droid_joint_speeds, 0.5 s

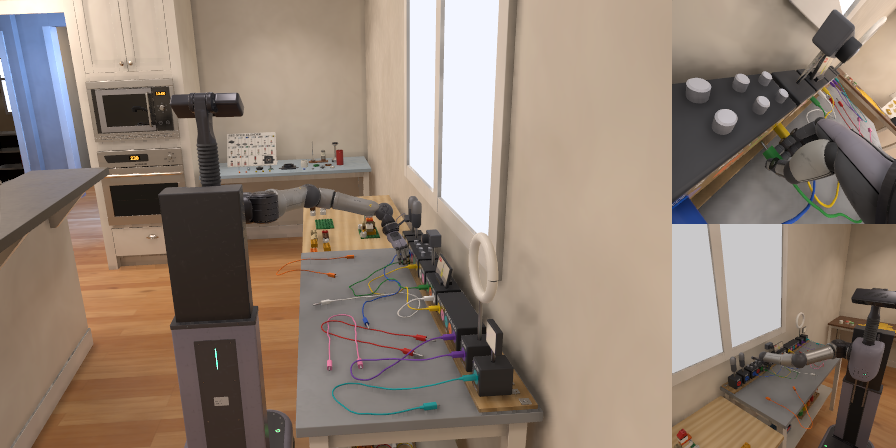R joints 85 26 -74 72 52 -57 90, 204 -659 855, 4 -21 -98, -98 -18 0, 8, tips 15 30 105, 16 52 106, 3 49 105, -10 43 101. Torso joints 753. Base. Camera -1661 -332 1582, 96 -4 -29, -5 -100 -4

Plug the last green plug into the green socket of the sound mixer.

[0.00, 0.04, 0.01, -0.03, 0.01, 0.06, -0.05, 1.00, 0.000, 0.000, 0.000, 0.000, 0.000, 0.000, 0.000, 0.000, 0.000, 0.000, 0.000, 0.000, 0.000, 0.000, 0.000, 0.000]
